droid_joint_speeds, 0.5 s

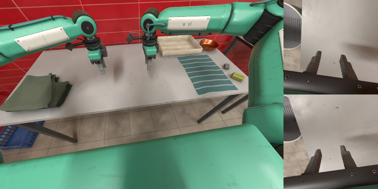R joints 109 32 -103 100 -75 84 -24, 576 -113 194, 0 0 -100, 100 1 0, 45. L joints 99 35 -91 102 98 -93 -23, 574 133 196, 0 -1 -100, 100 1 0, 45. Torso joints 569. Base. Head -9 54. Camera 128 -10 550, 57 -9 -82, -15 -99 0

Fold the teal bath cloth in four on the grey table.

[0.00, 0.00, 0.00, 0.00, 0.00, 0.00, 0.00, 0.59, 0.00, 0.00, 0.00, 0.00, 0.00, 0.00, 0.00, 0.59, 0.000, 0.043, -0.326, 0.000, 0.00, 0.00]
